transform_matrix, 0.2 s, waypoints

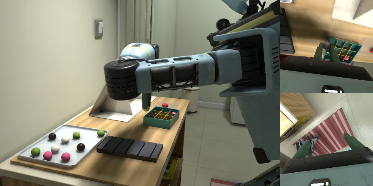R 402 -459 216, -1 -1 -100, 0 -100 1, 110. L 420 216 105, 0 1 -100, 27 -96 0, 23. Base. Camera -160 991 423, 60 -75 -27, -78 -63 2
right matrix: 1.000 0.000 -0.006 0.402 0.000 -1.000 -0.006 -0.459 -0.006 0.006 -1.000 0.216; gripper: 0.110
left matrix: 0.962 0.273 0.004 0.420 0.272 -0.962 0.005 0.216 0.005 -0.004 -1.000 0.105; gripper: 0.023
base: 0.000 0.000 0.000

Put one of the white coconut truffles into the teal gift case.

right matrix: 1.000 0.000 -0.006 0.402 0.000 -1.000 -0.006 -0.459 -0.006 0.006 -1.000 0.215
left matrix: 0.963 0.271 0.000 0.390 0.271 -0.963 0.002 0.171 0.000 -0.002 -1.000 0.104; gripper: 0.019
